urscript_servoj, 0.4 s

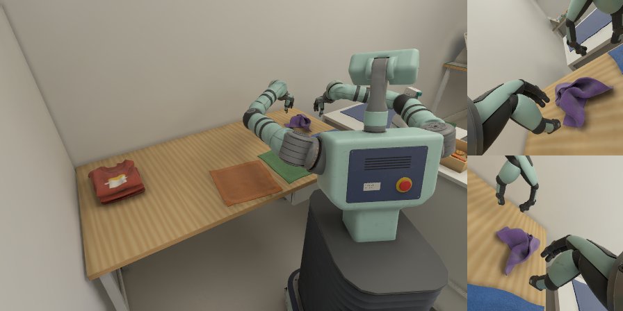R joints 101 40 -67 84 75 -86 88, 687 -33 906, 13 2 -99, 98 11 13, 40, tips 13 13 104, 18 66 105, 4 66 105. L joints 91 46 -54 65 95 -61 17, 748 112 907, 15 -11 -98, -80 57 -18, 36, tips 13 -15 104, 18 -64 105, 3 -63 105. Torso joints 130. Base. Camera -630 453 1523, 84 -2 -55, -5 -100 -4
servoj([1.7544, 0.6931, -1.1748, 1.4582, 1.3114, -1.4928, 1.5371]) # right
rq_move(128) # right
set_thumb([0.013, 0.013, 0.104]) # right
set_index([0.018, 0.066, 0.105]) # right
set_middle([0.004, 0.066, 0.105]) # right
servoj([1.5967, 0.8051, -0.9450, 1.1373, 1.6653, -1.0632, 0.2993]) # left
rq_move(141) # left
set_thumb([0.013, -0.015, 0.104]) # left
set_index([0.018, -0.064, 0.105]) # left
set_middle([0.003, -0.063, 0.105]) # left
set_torso([0.130])
set_base([0.000, 0.000, 0.0000])

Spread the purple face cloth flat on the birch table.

servoj([1.7508, 0.6898, -1.1748, 1.4446, 1.3092, -1.4839, 1.5251]) # right
rq_move(127) # right
set_index([0.018, 0.066, 0.106]) # right
servoj([1.5984, 0.7931, -0.9448, 1.1167, 1.6680, -1.0612, 0.2868]) # left
set_thumb([0.013, -0.014, 0.105]) # left
set_base([-0.001, 0.000, -0.0002])
